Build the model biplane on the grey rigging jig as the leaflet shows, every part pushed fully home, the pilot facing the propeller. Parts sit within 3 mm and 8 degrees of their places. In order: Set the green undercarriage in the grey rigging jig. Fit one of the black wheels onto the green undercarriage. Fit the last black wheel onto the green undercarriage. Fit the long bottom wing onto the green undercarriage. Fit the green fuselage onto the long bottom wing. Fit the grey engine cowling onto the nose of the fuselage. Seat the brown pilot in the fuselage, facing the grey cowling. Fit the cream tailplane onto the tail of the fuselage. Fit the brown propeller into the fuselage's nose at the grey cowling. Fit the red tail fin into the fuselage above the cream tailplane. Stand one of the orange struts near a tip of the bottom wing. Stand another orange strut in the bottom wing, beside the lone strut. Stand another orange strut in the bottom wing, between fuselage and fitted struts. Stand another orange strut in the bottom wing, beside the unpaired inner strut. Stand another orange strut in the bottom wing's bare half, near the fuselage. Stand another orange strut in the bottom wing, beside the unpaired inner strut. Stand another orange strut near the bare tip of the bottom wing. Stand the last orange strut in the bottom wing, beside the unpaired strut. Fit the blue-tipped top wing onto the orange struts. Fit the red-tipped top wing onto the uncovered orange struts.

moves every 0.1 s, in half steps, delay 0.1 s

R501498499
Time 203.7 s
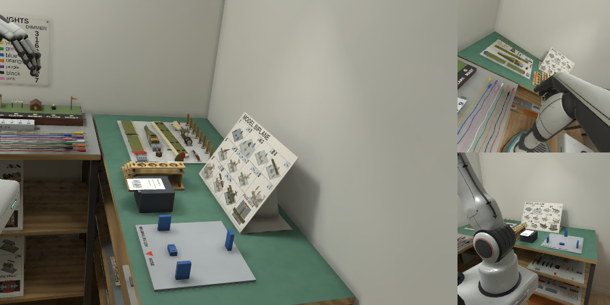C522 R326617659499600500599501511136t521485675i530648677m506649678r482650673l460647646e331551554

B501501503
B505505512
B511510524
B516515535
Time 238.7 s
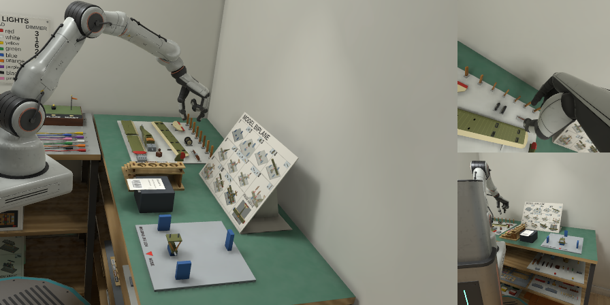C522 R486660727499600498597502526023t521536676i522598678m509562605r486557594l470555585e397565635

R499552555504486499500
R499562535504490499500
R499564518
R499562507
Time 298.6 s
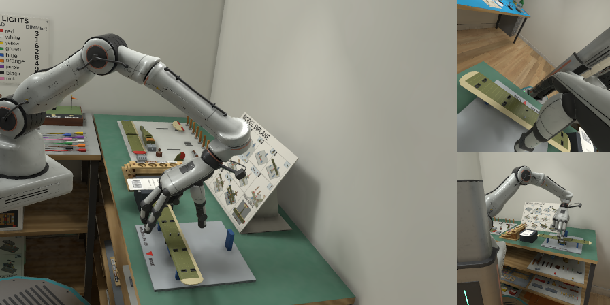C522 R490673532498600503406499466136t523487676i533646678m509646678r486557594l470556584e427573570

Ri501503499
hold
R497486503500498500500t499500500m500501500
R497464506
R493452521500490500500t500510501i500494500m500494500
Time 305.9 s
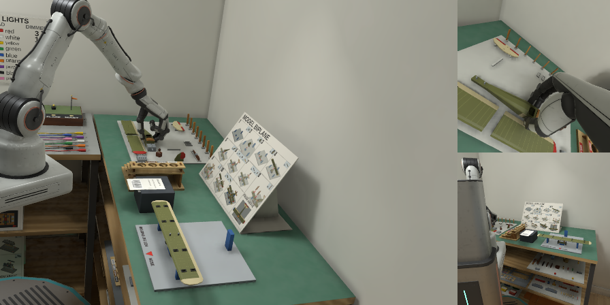C522 R444688723491600497594509532032t522540677i534592678m509593678r486557594l470556585e384559634

Rt500502499i500498499m501500500
Rt501512498i499495499m500498499r500500498l500500498
Rt502521495i499490498m500493497r500500496l500500496
Rt502527492i498487496m499489495r500500496l501500496
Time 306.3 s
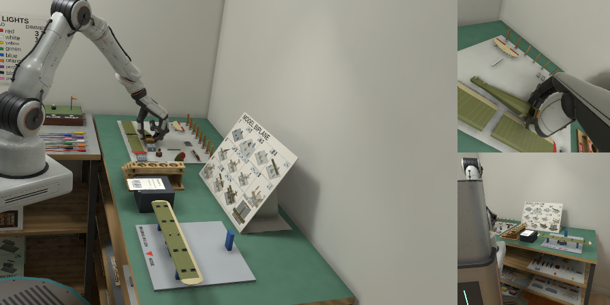C522 R444688723491600497594509532030t521541677i534591678m509592678r486557592l470556583e384559634

Rt502525492r500500496l501501496
Ri498486496m499488495r500500496l501501496
Rr500501496
Rr500501496l500501497
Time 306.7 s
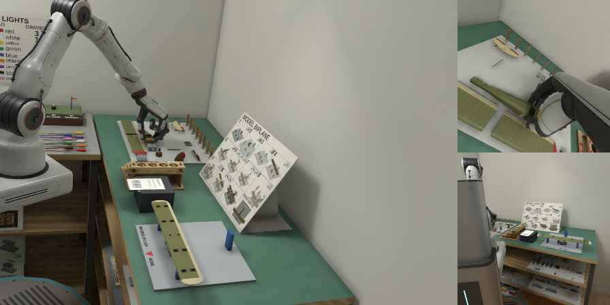C522 R444688723491600497594509532028t521542676i534591678m509592677r486557587l470557578e384559634

Rt503525493r500501496l500501497
hold
Rr500501496l500501497
hold
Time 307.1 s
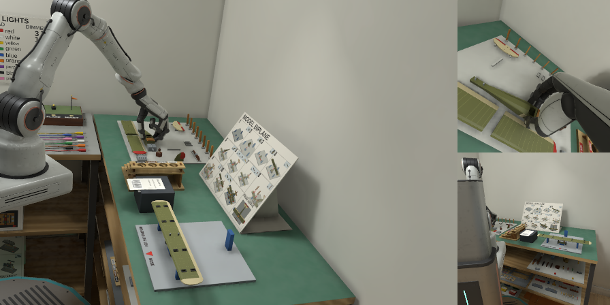C522 R444688723491600497594509532029t521542676i534591678m509592677r486558582l470558574e384559634

R500498494
Rr499502499l500501499
hold
hold
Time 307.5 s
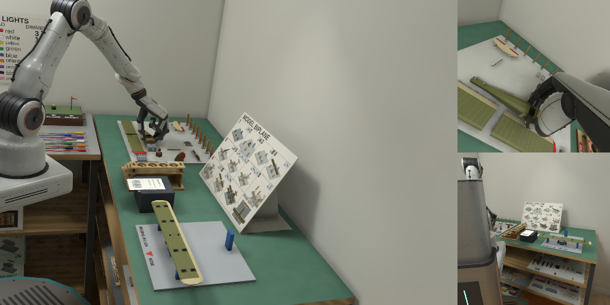C522 R444688723491600497594509532029t521542676i534591678m509592677r486560580l469559572e384559634

R500482497r500502499
R500464497
R501436499
R501416496
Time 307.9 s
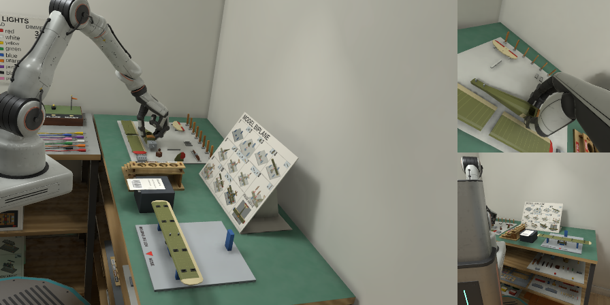C522 R444681722492600497594509532029t521542677i534591678m509592677r486561579l469560572e383557631

R503400489500502500500
R506398475500506500500
R514420446500512500500
R523448415500518500500
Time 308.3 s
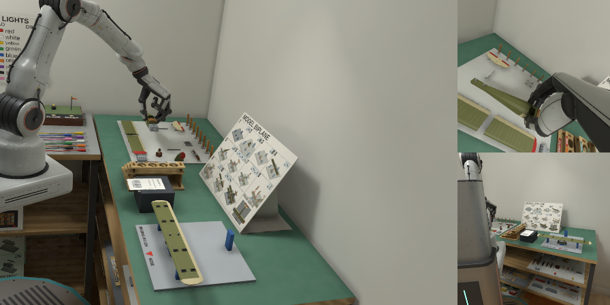C522 R445662716492600498596508527028t521542677i534591678m509592677r486561579l469560572e378550620

R526476398500524503500
R527490391499526501500
R527498391499524501500
R527498391500524500500
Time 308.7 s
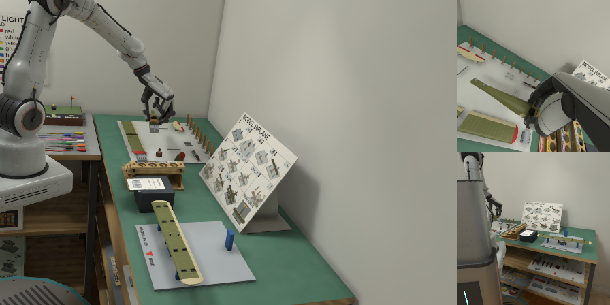C522 R451659694491600500599509510028t521542677i534591678m509592677r486561579l469560572e375545608

R527498391499526499500
R526498393497526500500
R527498391497526500500
R527498388497526500500
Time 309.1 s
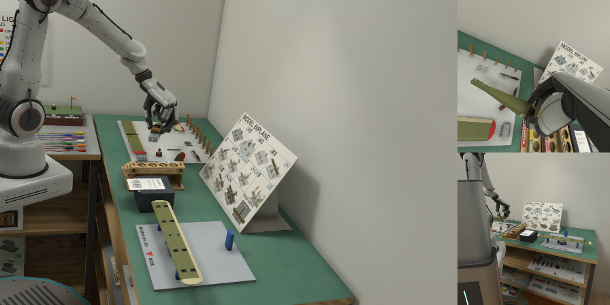C522 R457659671491600502599509490028t521542677i534591678m509592677r486561579l469560572e371543598

R526498393497524500500
R526498393497526500500
R527498391497526500500
R527500391499526499500
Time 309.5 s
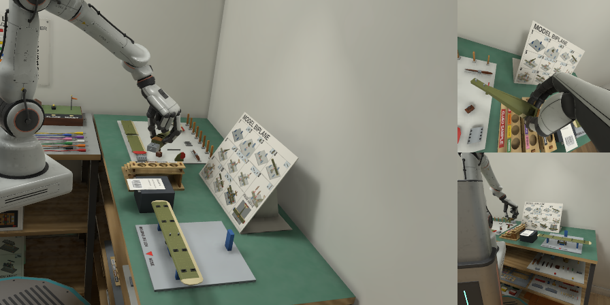C522 R463659648491600504595510472028t521542677i534591678m509592677r486561579l469560572e366542591

R527500391499526499500
R527498391497526500500
R526498393497524500500
R526498393496524499500
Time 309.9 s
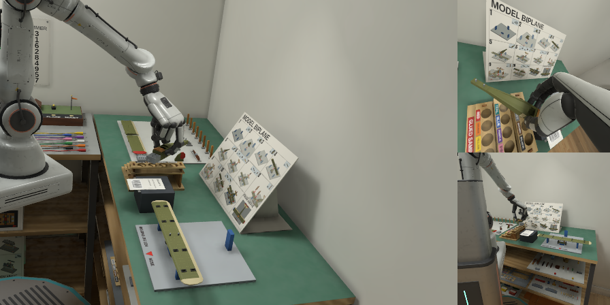C522 R469659624491599506589511455028t521542677i534591678m509592677r486561579l469560572e363542588

R526498393496526499500
R526498393496526499500
R527498394497526497500
R527498391497526497500
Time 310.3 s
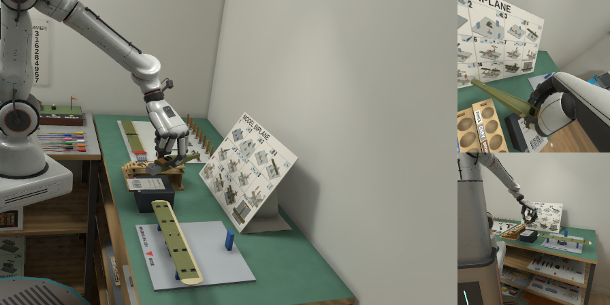C522 R475659601493599507578510438028t521542677i534591678m509592677r486561579l469560572e363542588

R527498391497526500500
R528498390497526500500
R528498393496526499500
R527498391496526499500
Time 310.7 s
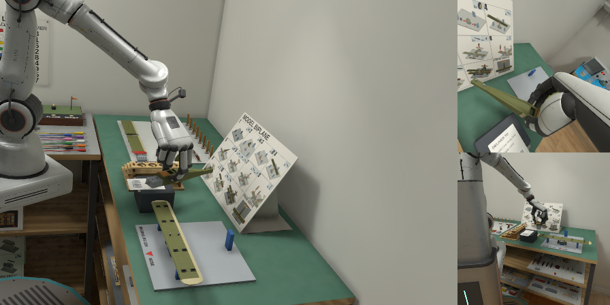C522 R481659578494599509565511425028t521542677i534591678m509592677r486561579l469560572e369542588

R526498393496526499500
R526498393496524499500
R526498393496524499500
R527498394497526497500
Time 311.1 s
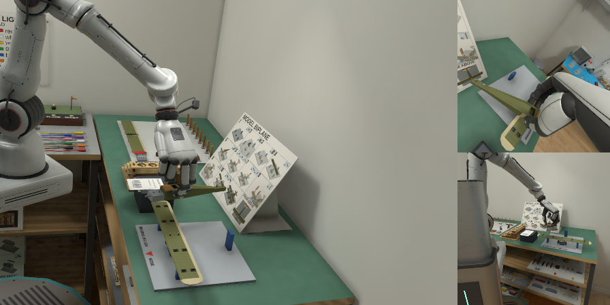C522 R487659555495599509550511414028t521542677i534591678m509592677r486561579l469560572e378544585

R526502395497526497500
R521510405497524500500
R518528428497518500500
R511542455496510499500
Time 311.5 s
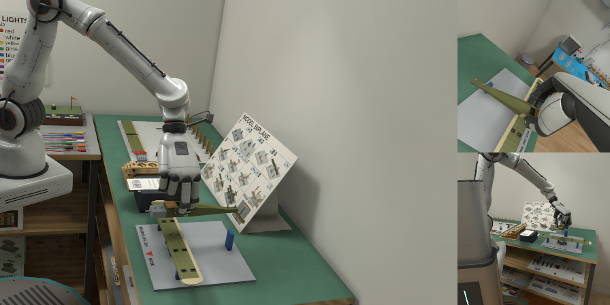C522 R492662535496599511535511407028t521542677i534591678m509592677r486561579l469560572e389547580

R506546477496506499500
R501536493
R500520500
hold
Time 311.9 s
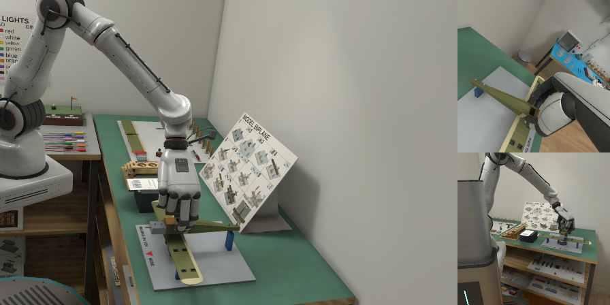C522 R493670532496599509532510406028t521542677i534591678m509592677r486561579l469560572e394549578

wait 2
R499498501
hold
R497498503
R499498504
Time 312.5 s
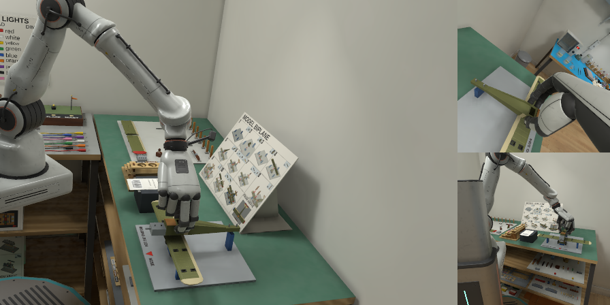C522 R493670532497600509532509406028t521542677i534591678m509592677r486561579l469560572e394549578

hold
hold
hold
R497500503501500496500
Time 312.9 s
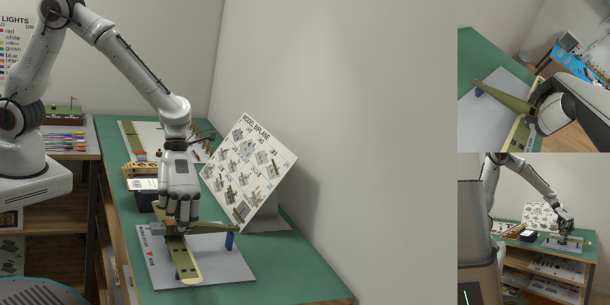C522 R493670532497600509532509406028t521542677i534591678m509592677r486561579l469560572e394549578

R497500503501500493500
R494500503500502492500
R496502501499502493500
R497502503500502494500
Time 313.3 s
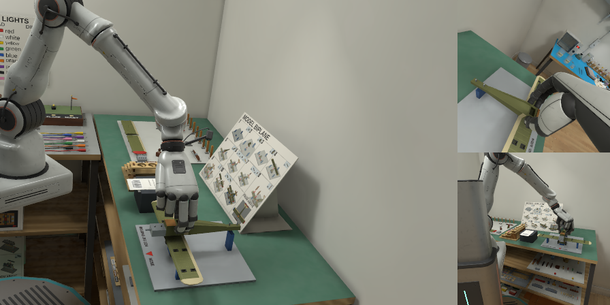C522 R493671532502600509532508406028t521542677i534591678m509592677r486561579l469560572e393548579

R497500503500502494500
R497498503
hold
R499500501
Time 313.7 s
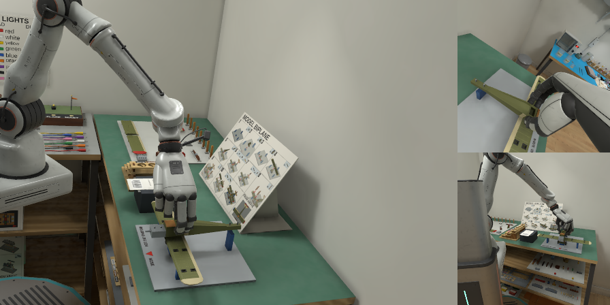C522 R492672533504600509531507405028t521542677i534591678m509592677r486561579l469560572e392548579

R499502499
R497502500
R499500501
hold
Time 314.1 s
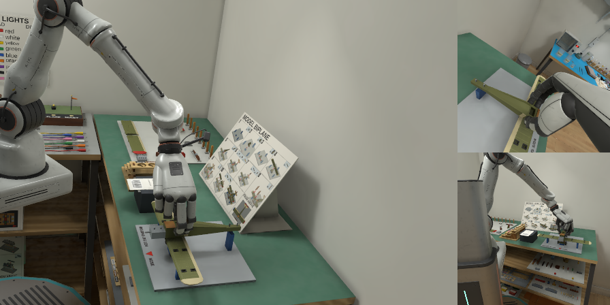C522 R492673533504600509531507405028t521542677i534591678m509592677r486561579l469560572e392548579

hold
R499498501
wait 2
R499504501
R499508501
hold
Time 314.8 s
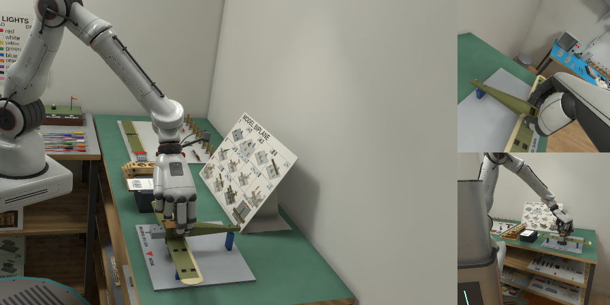C522 R492674533504600509531507405028t521542677i534591678m508592677r486561579l469560572e393548579

R497502500
hold
hold
hold
R499498501
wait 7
Rt502518495i499490497m500492497
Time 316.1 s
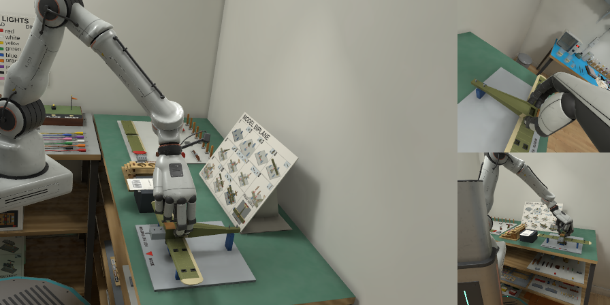C522 R492674533504600509531507405032t522540677i534593678m509593677r486561579l469560572e393548579

Rt501505499i500497499m500498499
Rt500499500i500501500m500501500
Rt500499500i500501500m500501500
Rt500498500i500502500m500501500
Rt500498500i500502500m500502500
Rt500494500i500506500m500507500r500499502l500499502
Rt500494500i500506500m500507500r500496505l501498505
Rm500504501r500495507l502496506
Rr500498508l501498507
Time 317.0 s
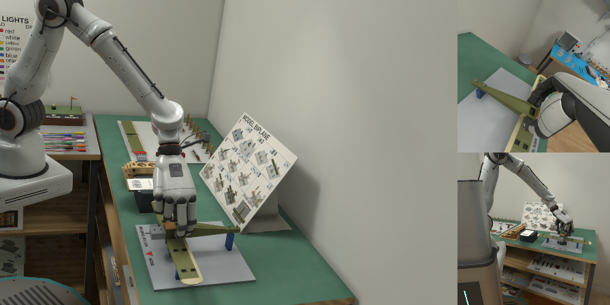C522 R493674533504600509531507405045t521533677i534599678m509600677r486558583l469558576e393548579

Rr500500506
Rr500501505l500500505
Rr500500503l500500503
Rr500500503
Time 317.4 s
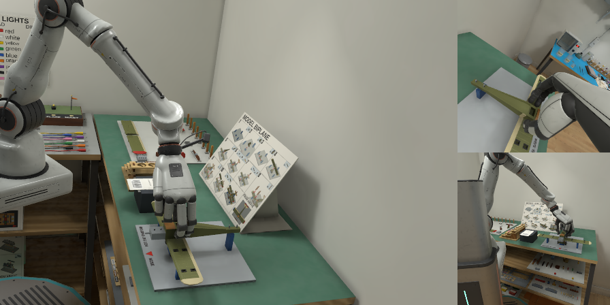C522 R492674533504600509531507405046t521533677i534600678m509601678r486557592l469556583e393548579

Rl501500501
hold
hold
R499494501
R499484501
